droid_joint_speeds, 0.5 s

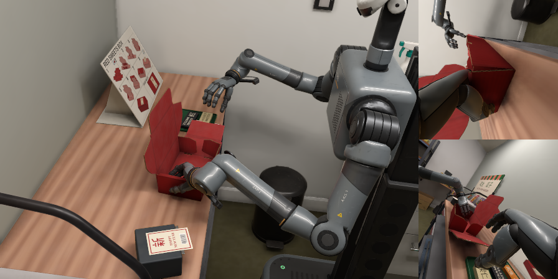R joints -2 42 13 104 110 -72 -59, 508 -287 110, 21 57 -79, 43 67 60, 70, tips 17 4 124, 28 91 125, 6 90 125, -16 90 121. L joints 7 25 -16 111 52 -56 -87, 590 132 34, 72 -6 -70, 7 100 -1, 14, tips 16 -34 122, 25 -65 124, 6 -63 124, -14 -61 121. Torso joints 661. Base. Camera 389 1146 931, 8 -82 -56, -99 -14 6

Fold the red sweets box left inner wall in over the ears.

[0.04, 0.02, -0.07, 0.04, 0.00, 0.21, 0.76, 0.00, 0.000, -0.054, -0.023, 0.005, 0.050, -0.022, 0.000, 0.050, -0.019, -0.005, 0.046, -0.015, 0.00, 0.04, 0.05, -0.02, 0.18, -0.01, -0.11, 1.00, 0.000, -0.003, -0.001, 0.000, 0.002, 0.000, 0.000, 0.002, -0.001, 0.000, 0.006, -0.002, 0.000, 0.000, 0.000, -0.002]
